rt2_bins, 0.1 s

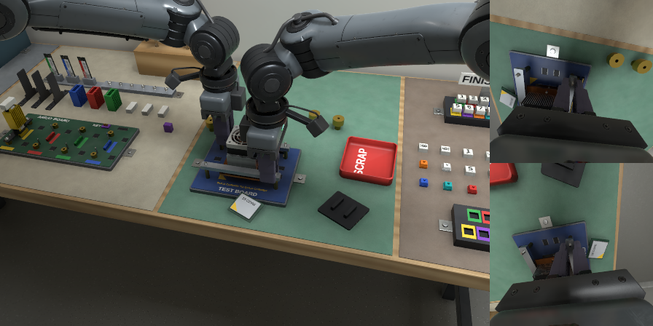R 233 -55 50, 0 0 -100, -100 0 0, 13. L 321 59 47, 0 0 -100, 100 0 0, 13. Base. Camera -335 -205 608, 70 24 -67, 28 -96 -6

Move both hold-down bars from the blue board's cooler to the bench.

0 128 128 133 128 128 128 254 128 128 128 128 128 128 254 128 128 128
